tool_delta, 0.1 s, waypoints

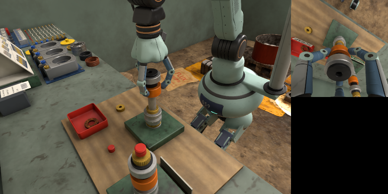R -5 310 470, -1 100 0, 56 0 -83, 51, tips 0 -33 146, 28 17 146, -30 17 146. Base. Camera 1365, -4 60 80, 100 7 0

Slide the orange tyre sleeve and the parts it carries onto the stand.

R500499514500500500486t500522491i475485488m526483488 B500500500
